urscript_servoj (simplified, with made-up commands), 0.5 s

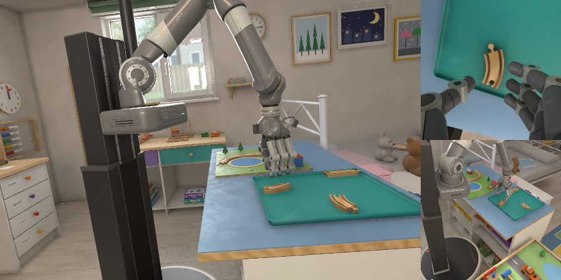R joints -32 40 -25 122 32 30 22, 493 71 866, 0 0 -100, 58 -82 0, 50, tips 0 -38 176, 30 35 178, 0 35 178, -30 36 178. Torso joints 826. Base. Camera 591 -783 1121, -34 92 -17, 94 33 -10
servoj([-0.5537, 0.7001, -0.4436, 2.1369, 0.5591, 0.5230, 0.3830])
rq_move(171)
set_thumb([0.000, -0.038, 0.176])
set_index([0.030, 0.035, 0.178])
set_middle([0.000, 0.035, 0.178])
set_ring([-0.030, 0.036, 0.178])
set_torso([0.826])
set_base([0.000, 0.000, 0.0000])

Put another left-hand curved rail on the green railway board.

servoj([-0.5012, 0.7515, -0.4010, 2.1196, 0.6233, 0.4705, 0.3726])
set_base([0.000, 0.000, 0.0003])
